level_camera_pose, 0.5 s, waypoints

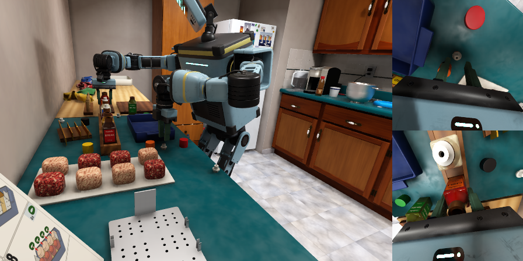R -468 266 1145, -2 100 1, -91 -2 -40, 44. L -108 317 831, 0 100 1, 62 1 -78, 34. Base. Camera 378, 2 32 95, 100 -7 0
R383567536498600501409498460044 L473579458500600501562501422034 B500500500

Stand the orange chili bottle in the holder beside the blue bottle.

R383575536498600501408498460039
